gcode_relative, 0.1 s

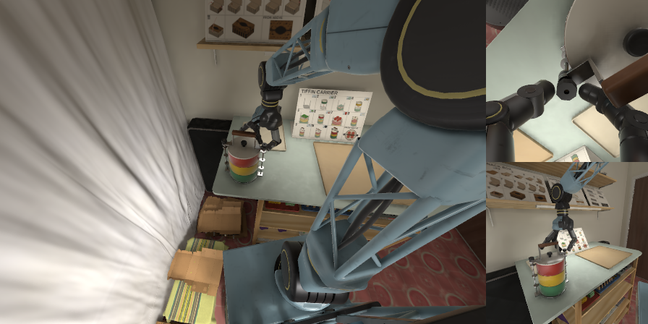R 528 0 225, 0 0 -100, 87 49 0, 28, tips 0 -27 176, 30 124 157, 0 24 178, -30 124 157. Base. Camera 18 189 697, 66 -12 -74, -18 -98 0

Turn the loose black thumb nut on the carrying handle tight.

G91 G1 X-0.2 Y-0.1 Z-0.3 A0.0 B0.0 C-0.9 S24.6
M100 (thumb) 0.0 2.9 -0.1
M100 (middle) 0.0 -1.8 0.1
